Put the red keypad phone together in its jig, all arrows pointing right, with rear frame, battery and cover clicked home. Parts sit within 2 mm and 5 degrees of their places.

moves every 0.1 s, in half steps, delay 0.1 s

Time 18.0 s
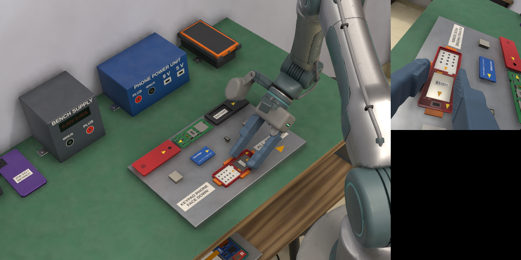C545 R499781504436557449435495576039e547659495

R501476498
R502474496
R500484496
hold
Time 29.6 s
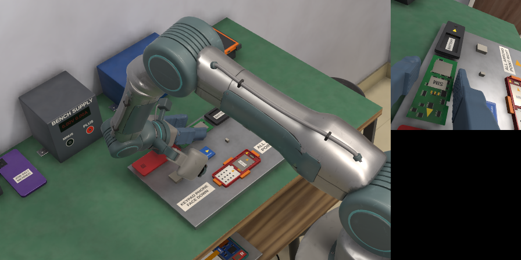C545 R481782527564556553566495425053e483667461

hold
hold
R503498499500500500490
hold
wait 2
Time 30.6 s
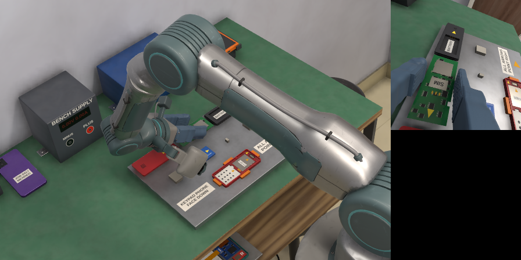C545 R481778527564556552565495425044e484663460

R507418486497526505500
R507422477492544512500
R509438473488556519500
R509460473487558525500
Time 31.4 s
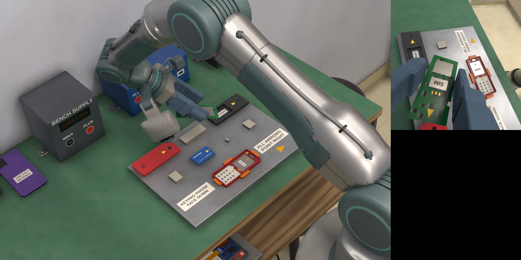C545 R484760518563578500505496400044e496650466

R505504476503556530500
R505508476504558527500
R503510477504560522500
R503514477505562516500
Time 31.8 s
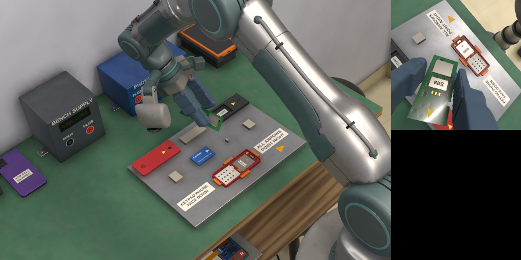C545 R485762514542588480465495406044e505645469

R505516478504564509500
R505518478502564505500
R504516479501564503500
R505514480500564500500
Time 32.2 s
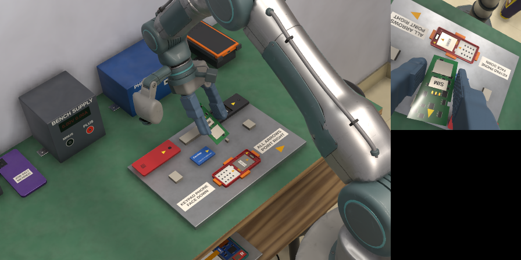C545 R486766510526591466427495431044e510644473

R505510480498564499500
R506508483497564501500
R508508484492562498500
R507506486486560497500
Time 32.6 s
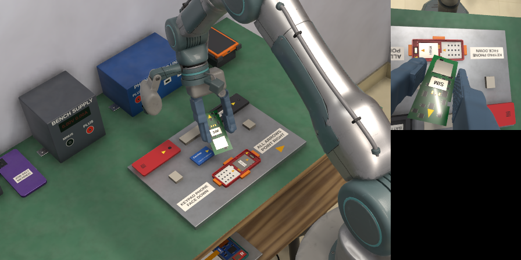C545 R487768506509589456404495471044e516644476

R507508486477558497500
R510506489473558500500
R512506490470556503500
R513506488468554506500
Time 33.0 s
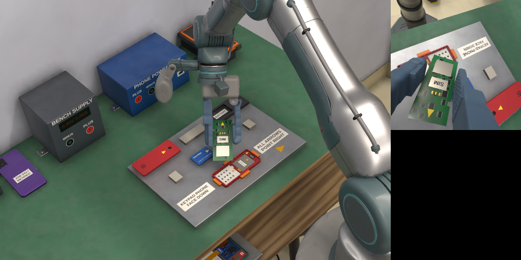C545 R488770504488580441401495513044e523649483

R513508488469554509500
R514510489470554511500
R516512490472556515500
R518516491477558515500
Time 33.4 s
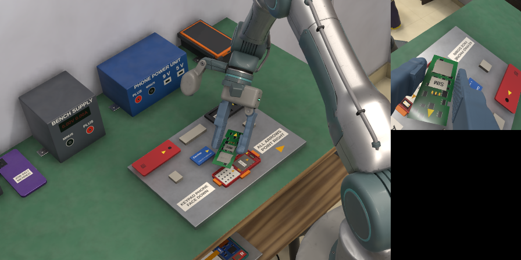C545 R491773503458564435414495551044e534654490

R516520490485552512500
R513526491492538507500
R507524495496522503500
R504514497
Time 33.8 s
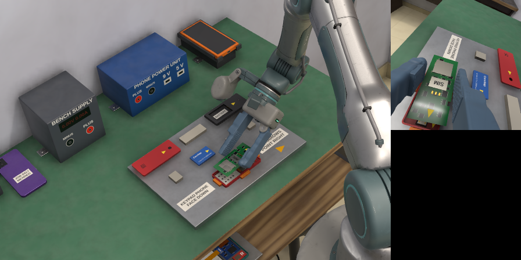C545 R494778502437556446433496574044e543657493

R499502497500502500500
hold
hold
R499502493500500500500
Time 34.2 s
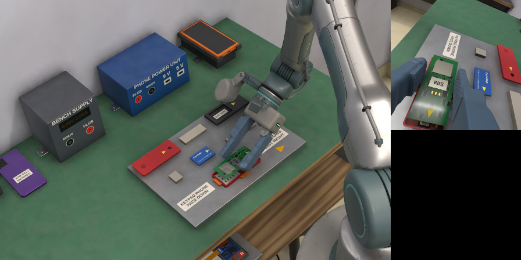C545 R494779502437556446433496575044e543657494

R496508491
R496510491500502500500
R498508495
hold
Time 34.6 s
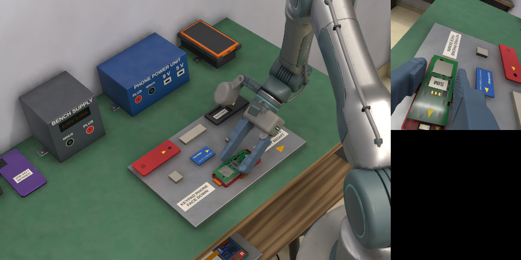C545 R493781500436556447434496575044e543659494

hold
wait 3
R497496496
hold
hold
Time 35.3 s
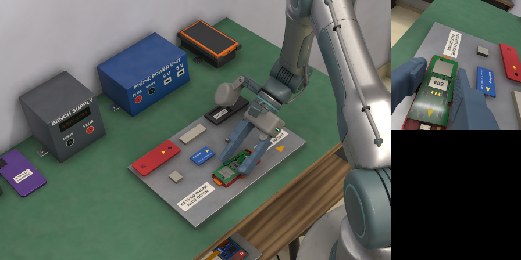C545 R493781500436556447434496575044e542659494

hold
R501498498500500500506
hold
hold
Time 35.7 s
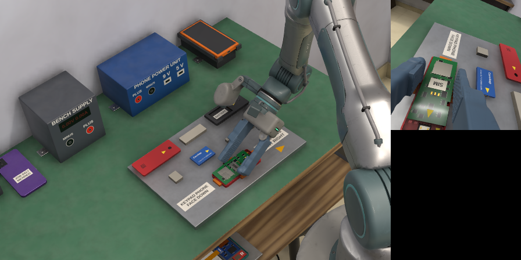C545 R493781500436556447434496575050e543659494

hold
R500496496
R500484496
R499472497
R501476498
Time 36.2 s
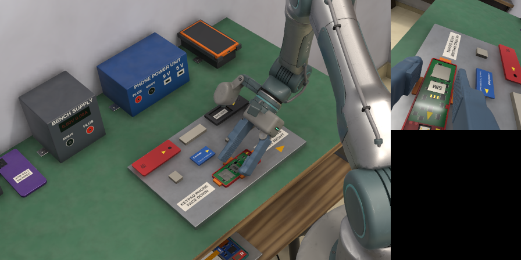C545 R493778500436556447434496575050e543657493

hold
hold
hold
R498486499500496500506
R499474502501490498500
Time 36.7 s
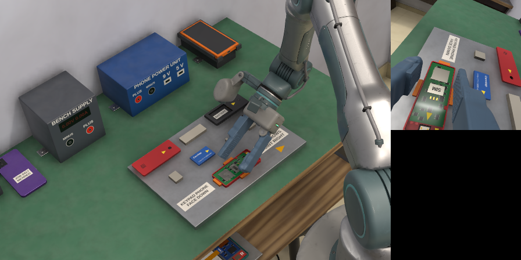C545 R493777500436556447434496575050e543656493

R497470505504476496500
R497474510508462493500
R496482516516450490500
R498488517522442487500
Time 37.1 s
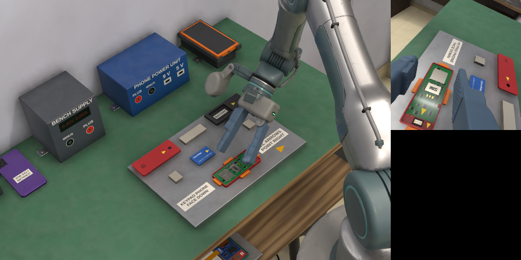C545 R492772503450560438420496560056e537654491

R499494515530440486500
R501498516531442487500
R503500517534442490500
R504500518534442495500
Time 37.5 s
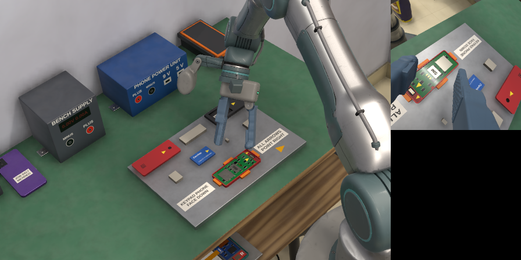C545 R492772507483576437402496522056e526652486

R504498518532440498500
R508496520529440501500
R509496522523438503500
R510492525516436504500
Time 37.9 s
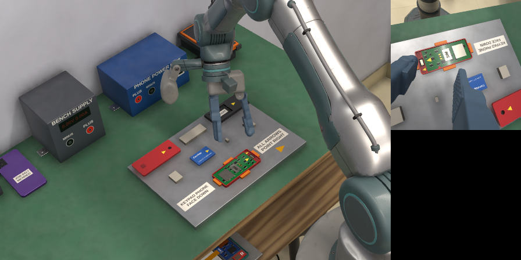C545 R494772511507588453403496478056e520647480

R510488525508434502500
R512486526504432502500
R513484527502432501500
R515480528501434498500
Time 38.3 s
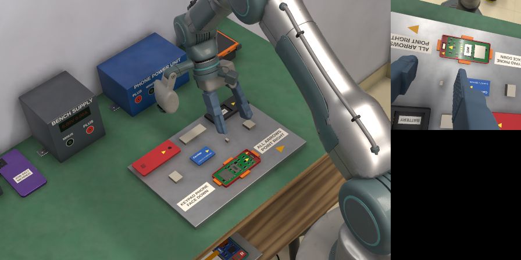C545 R496770517524591465424495435056e515647478

R513476531500434496500
R512474533497434492500
R512476533496436487500
R513478531495436479500
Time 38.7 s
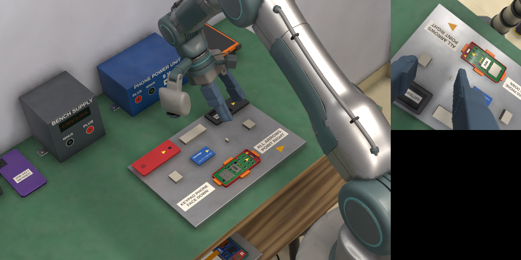C545 R498766524540589479462496408056e512647476

R512478533497438471500
R511480532498440468500
R510484534502442465500
R511490532505442464500
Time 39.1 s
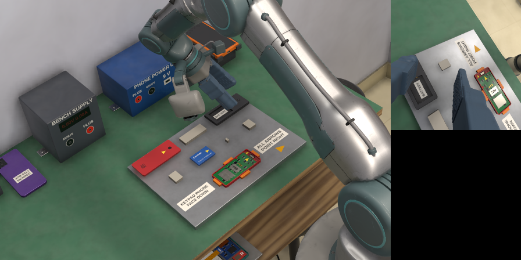C545 R500762532561579499505496400056e505650473

R510498534508442466500
R509510536512442468500
R508534538514440473500
R508556538514440480500
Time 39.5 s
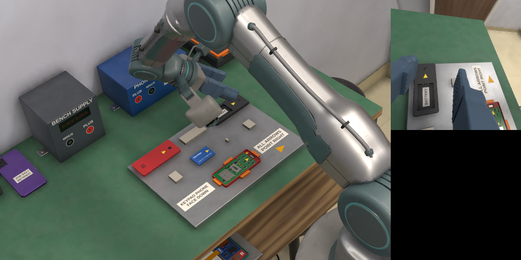C545 R502763540572562532544495410056e499653470

R504566527510456489500
R503564513504476496500
R503540504501490498500
R503514499
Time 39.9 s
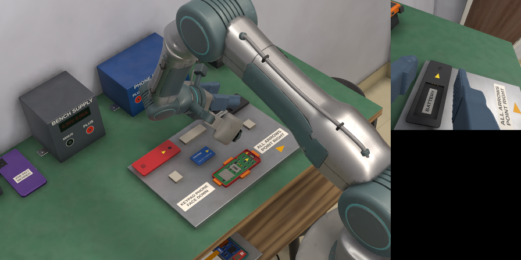C545 R503776545564555553566495425056e496661472

hold
hold
hold
hold
R503506499
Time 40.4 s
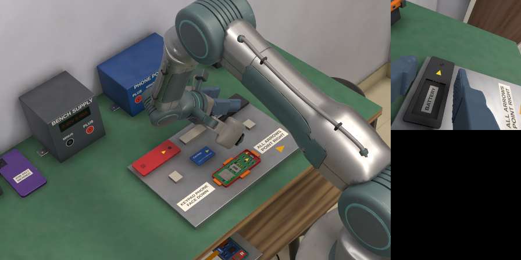C545 R503777545564555554566495425056e496660472

R505514503
R505520503
R503518499
R499512497
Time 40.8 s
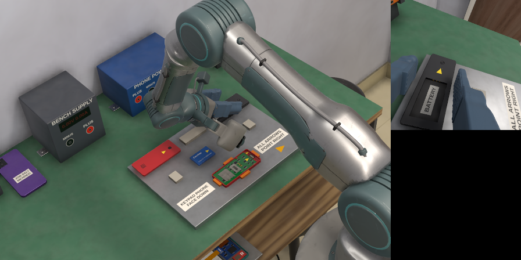C545 R504781546564555553566495425056e496664473

R498506499
hold
hold
hold
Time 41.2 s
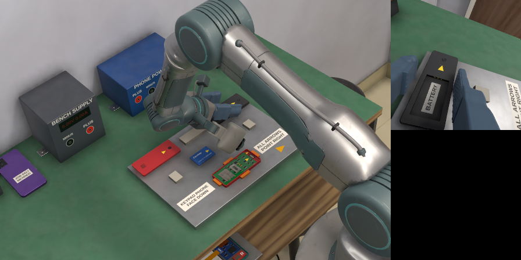C545 R503782546564555554566495425056e496665474

R501498498502500501491
hold
hold
hold
R501496498500500500497
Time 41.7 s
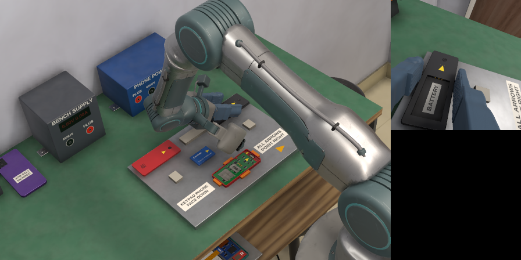C545 R503782546564555554566496425049e496665474

hold
R499490497
R500480496
R503468486499500502500
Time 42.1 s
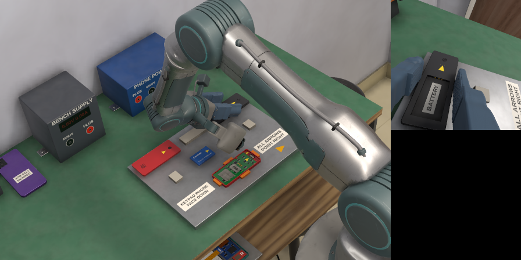C545 R503780546564555554566496425049e496664473

R505460469
R504464444
R506480418
R507492403
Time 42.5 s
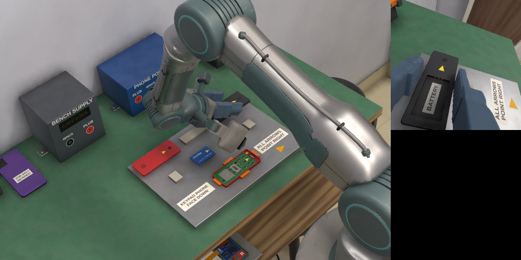C545 R504774536563556554567496426049e495654468

R509498399
R508498401
R509500399
R508502401
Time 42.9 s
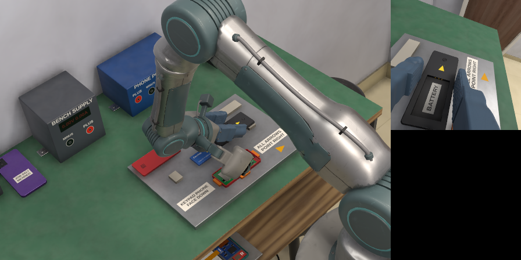C545 R506774516563556554567497426049e491649459

R510506400
R508512417
R505522442
R505524469
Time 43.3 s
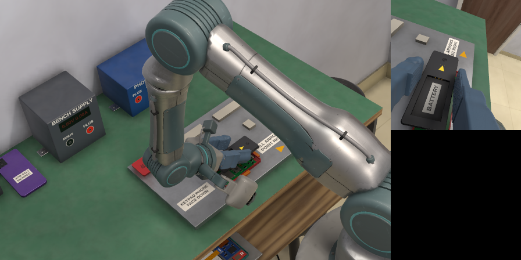C545 R507777499563555554567497426049e485648451

R504514488
hold
hold
hold
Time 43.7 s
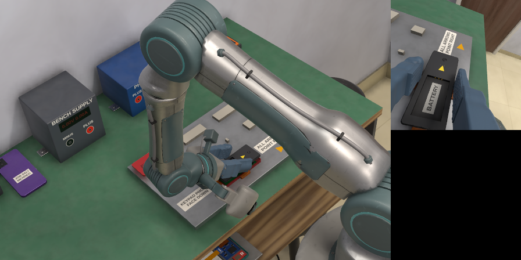C545 R507779498564556554566496425049e484650451

hold
hold
hold
R502500501
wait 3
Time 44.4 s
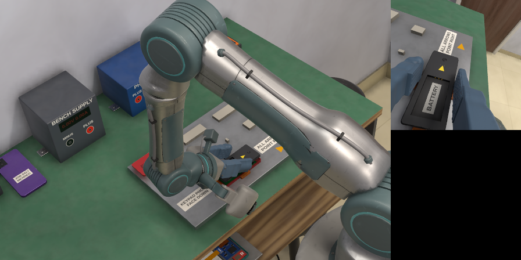C545 R507779498564556554566496425049e484650451

R503502499
R503508499
R503508499
R503504499
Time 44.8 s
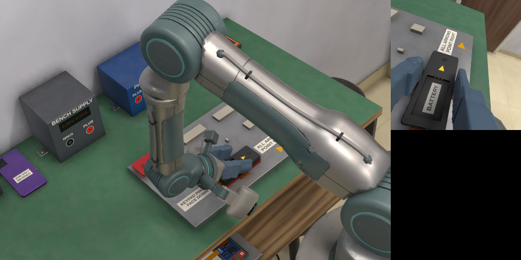C545 R507780498564556554566496425049e484652452

R503502499
hold
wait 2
R501498498500500500506
hold
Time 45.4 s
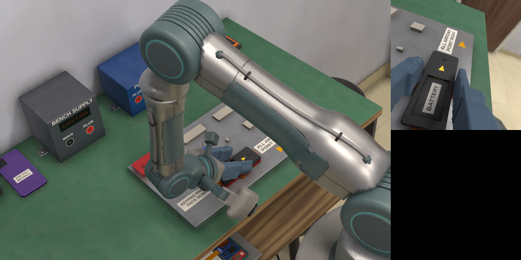C545 R508781498564556554566496425049e484652452

hold
hold
R503490499
R504480497
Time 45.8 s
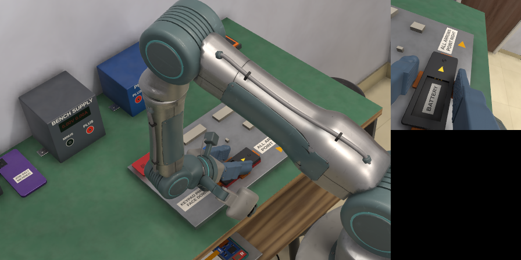C545 R507781498564556554566496425055e484652452

R503474499
R499478502501500503500
R493486514504500506500
R485496526508500511500
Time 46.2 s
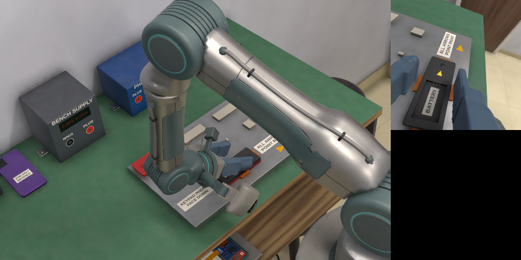C545 R507777498563556554566497425055e486648451

R483500529510500512500
R487504521509500509500
R495502511
hold
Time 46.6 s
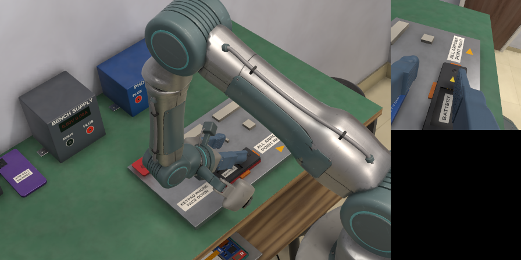C545 R504778503559557557566506425055e486649453

hold
hold
R501504498502500501500
R500508500
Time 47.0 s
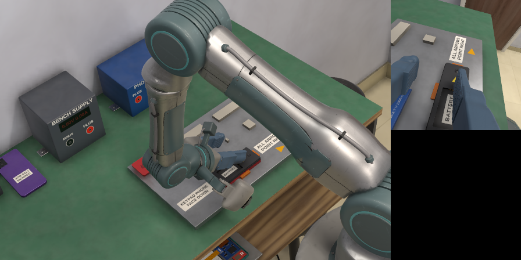C545 R504778503559557557566506425055e486649453

R502512501
R504512502
R504514500
R504518500
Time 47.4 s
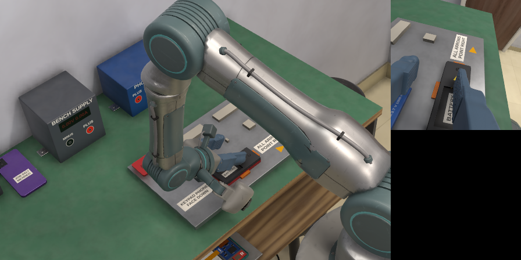C545 R504779504559556558566507425055e485651453

R504520500
hold
hold
R506522501
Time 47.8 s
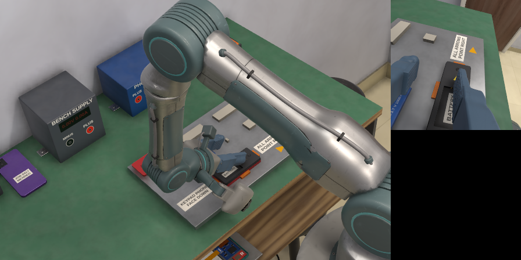C545 R504780504560555558566507425055e485652453

R506524501
R505524503
hold
hold
R504508500496500504486
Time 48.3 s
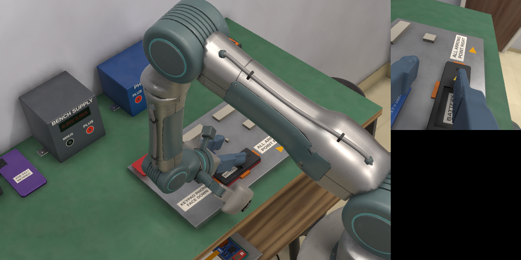C545 R504780504560555558566507425055e484652453

R503492499
R501482498
R496474498
R480478503496500500500
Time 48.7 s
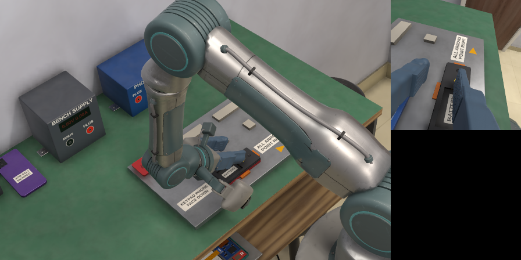C545 R503777504559557557566506425041e486648452

R460484509491500495500
R438492516488500492500
R431498517487500491500
R443502516488500492500
